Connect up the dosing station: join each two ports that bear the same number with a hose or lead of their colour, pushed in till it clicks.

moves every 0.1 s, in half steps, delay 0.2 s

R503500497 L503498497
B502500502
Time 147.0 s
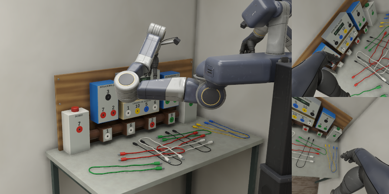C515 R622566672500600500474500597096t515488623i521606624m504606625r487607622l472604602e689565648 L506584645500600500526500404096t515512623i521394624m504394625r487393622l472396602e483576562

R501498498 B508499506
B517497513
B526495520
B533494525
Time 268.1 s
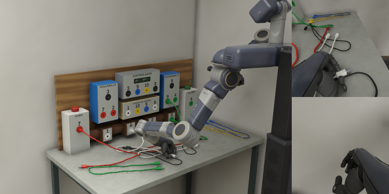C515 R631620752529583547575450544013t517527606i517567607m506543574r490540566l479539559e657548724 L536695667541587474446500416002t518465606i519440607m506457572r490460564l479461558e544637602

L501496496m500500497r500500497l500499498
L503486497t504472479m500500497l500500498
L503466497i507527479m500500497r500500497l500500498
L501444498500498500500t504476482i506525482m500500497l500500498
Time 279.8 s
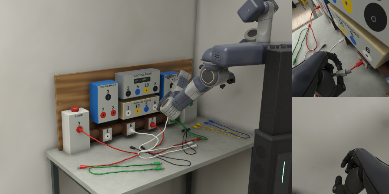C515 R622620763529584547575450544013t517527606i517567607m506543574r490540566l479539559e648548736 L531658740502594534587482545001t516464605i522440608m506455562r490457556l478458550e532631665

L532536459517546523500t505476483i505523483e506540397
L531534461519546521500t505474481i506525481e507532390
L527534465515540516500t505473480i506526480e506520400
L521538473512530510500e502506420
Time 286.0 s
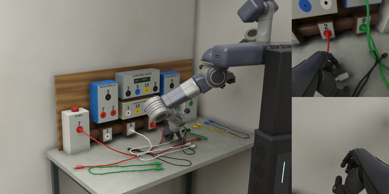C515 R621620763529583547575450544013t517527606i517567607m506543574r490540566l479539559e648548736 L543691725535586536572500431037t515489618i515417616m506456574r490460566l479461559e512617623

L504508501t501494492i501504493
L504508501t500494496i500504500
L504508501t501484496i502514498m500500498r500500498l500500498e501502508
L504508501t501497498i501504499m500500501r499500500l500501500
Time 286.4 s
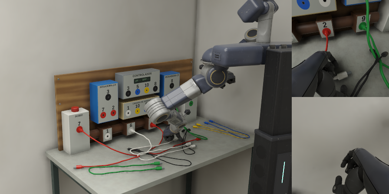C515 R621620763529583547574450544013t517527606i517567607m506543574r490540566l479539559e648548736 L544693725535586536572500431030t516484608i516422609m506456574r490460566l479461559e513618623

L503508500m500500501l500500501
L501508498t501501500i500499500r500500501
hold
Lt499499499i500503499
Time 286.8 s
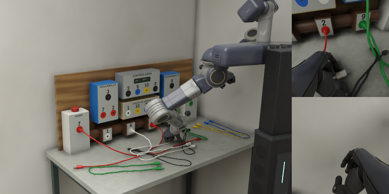C515 R621620763529583547575450544013t517527606i517567607m506543574r490540566l479539559e648548736 L544695725535586537572500431023t517479606i517427608m506456574r490460566l479461560e514619624

Lt500490497i502512496m500500498r500500498l500500498
Lt501483494i503517493m500500497r500500497
Lt500498501i500501501m500500501r500500501l500501500
L504500498t499507502i499501504r500500502l500500501
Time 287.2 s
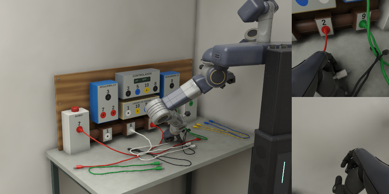C515 R621620763529583547574450544013t517527606i517567607m506543574r490540566l479539559e648548736 L544695725535586536572500431007t517470604i519439604m507456572r490460564l478461558e514619624

L504502498t500497500i501505500m500500501r500500501l501500500
Lt502482492i504519489m500500497r500500497l501499498
Lt504471485i506525481
Lt503473485i505523484m500500497r500500497l501500497
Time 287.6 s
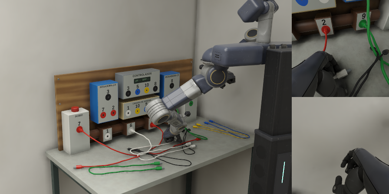C515 R621620763529583547575450544013t517527606i517567607m506543574r490540566l479539559e648548736 L544696725535586536572500431004t518469605i519443605m507456572r490460565l479461558e514619624

Lt503474485m500500497r500500497l500500498
Lm500500497l500500498
Lt503475484i506525482m500500497r500500497l500500498
Li506525481m500500497l500499498
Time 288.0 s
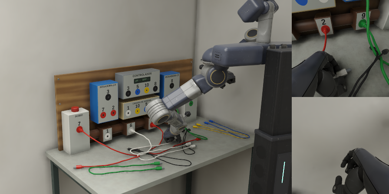C515 R621620763529583547575450544013t517527606i517567607m506543574r490540566l479539559e648548736 L544696725535586536572500431001t518465605i519442606m507456568r490460561l479460555e514619624

Lm500500497r500499497l500499498
hold
Lt504476483m500499498r500499498l500499498
hold
hold
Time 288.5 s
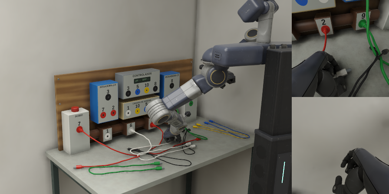C515 R622620763529583547575450544013t517527606i517567607m506543574r490540566l479539559e648548736 L544696725535586536572500431001t518465605i519442606m507456564r490459558l478459553e514619624

L502494501r499499499l500499499
L502482501
L503460500
L503442497
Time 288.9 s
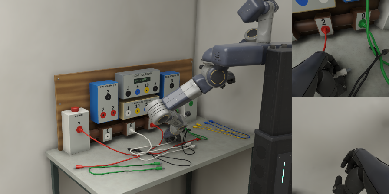C515 R621620763529583547575450544013t517527606i517567607m506543574r490540566l479539559e648548736 L544695725535586536572500431002t518465605i518441607m507455563r490458557l478458551e514619624

L503430490498494499500e473454504
L508424481496486499500e477456502
L513422466493476499500e490474494
L516428453489464498500e500496494
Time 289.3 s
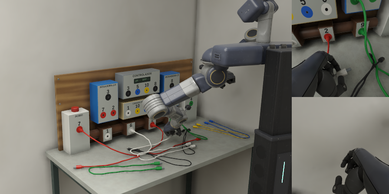C515 R621620763529583547574450544013t517527606i517567607m506543574r490540566l479539559e648548736 L544682724534587537575499433001t518465605i518441607m507455563r490458556l478458551e509610624

L519438447486460498500e506514502
L520446449487460497500e509522508
L515460460490470497500
L509476474494480498500
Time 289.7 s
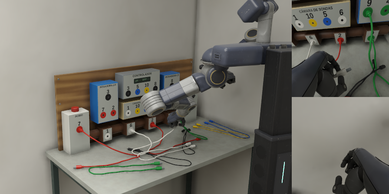C515 R621620763529583547575450544013t517527606i517567607m506543574r490540566l479539559e648548736 L547667714526589537589493455001t518465605i518441607m507455563r490458556l478458551e510611623

L506488487497490500500
hold
hold
L503500500
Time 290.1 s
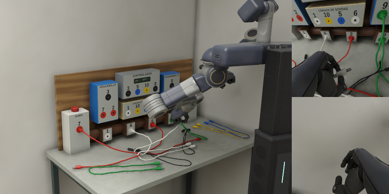C515 R621620763529583547574450544013t517527606i517567607m506543574r490540566l479539559e648548736 L548663709522590537594491467001t518465605i518441607m507455563r490458556l478458551e511613624

B499500500
B491497500
B477492500
B466489500
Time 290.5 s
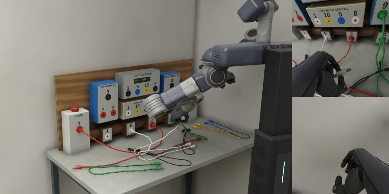C515 R621620763529584547574450544013t517527606i517567607m506543574r490540566l479539559e649548735 L548663709522590537594491467001t518465605i518441607m507455563r490458556l478458551e511613623

B466489500
B476492500
hold
hold
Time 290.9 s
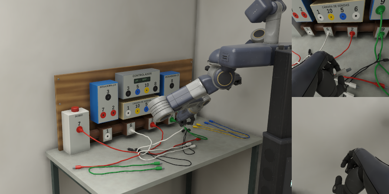C515 R632619751529583547575450543013t517527606i517567607m506543574r490540566l479539559e658548724 L559662697522590537594491467001t518465605i518441607m507455563r490458556l478458551e520613612

hold
L496504505498500499500
hold
hold
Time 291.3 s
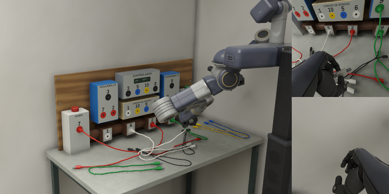C515 R630621753529584546574450544013t517527606i517567607m506543574r490540566l479539559e657548724 L557664699522590536594490467001t518465605i518441607m507455563r490458556l478458551e520613613

hold
Lt502477484i506526480r500499499
hold
L500500503
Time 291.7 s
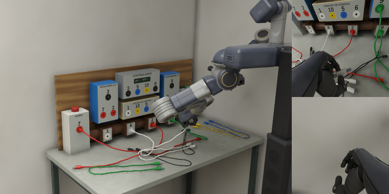C515 R632619751529583547575450544013t517527606i517567607m506543574r490540566l479539559e658548724 L558663697522590537594491467001t518465605i518441607m507455563r490458556l478458551e520613612

L503498497
Le512518489
Le525536480
Le528540479
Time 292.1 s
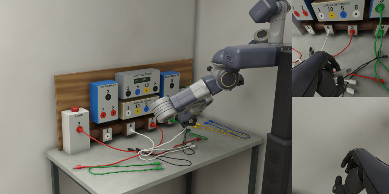C515 R631620752529583547574450544013t517527606i517567607m506543574r490540566l479539559e658548724 L558663698522590536594490467001t517465605i519441607m507455563r490457556l478458551e521615611

hold
hold
hold
hold
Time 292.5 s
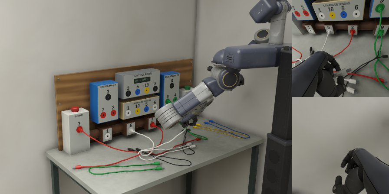C515 R631620752529583547574450544013t517527606i517567607m506543574r490540566l479539559e658548724 L558663698522590537594490467001t517465605i519441607m507455563r490457556l478458551e525620608

L502498501500498500500
L495496509500492500500
L487494521498484499500
L475490542498470499500
